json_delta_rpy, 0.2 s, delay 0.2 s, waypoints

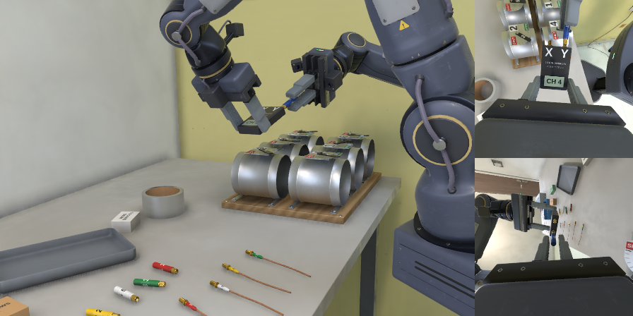R 418 232 252, -37 84 -39, 30 -29 -91, 18. L 389 340 217, 18 -57 -80, -93 -37 6, 53. Camera -397 713 342, 90 -39 -21, -41 -91 -3

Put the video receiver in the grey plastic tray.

{"right": {"position": {"x": -0.1, "y": -0.9, "z": 0.4}, "rotation": {"roll": 0.2, "pitch": 0.0, "yaw": -0.1}, "grip": 0.09}, "left": {"position": {"x": 0.0, "y": -0.2, "z": -0.2}, "rotation": {"roll": 0.3, "pitch": -0.2, "yaw": -0.7}, "grip": 0.39}}
